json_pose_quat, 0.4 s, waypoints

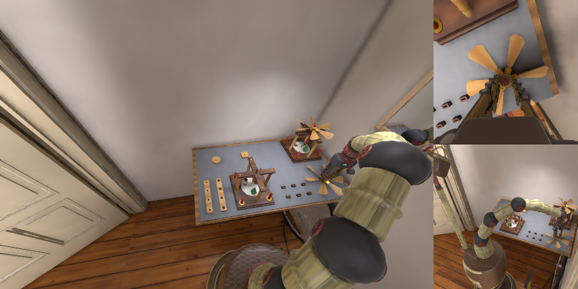R 537 -471 62, 0 0 -100, -18 -98 0, 30. Base. Camera 58 187 826, 69 2 -72, 2 -100 0
{"arm": {"position": [0.537, -0.471, 0.062], "rotation": [0.002, 0.996, -0.090, 0.000], "gripper": 0.030}, "base": [0.000, 0.000, 0.000]}

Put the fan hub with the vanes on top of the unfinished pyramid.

{"arm": {"position": [0.537, -0.471, 0.061], "gripper": 0.000}}
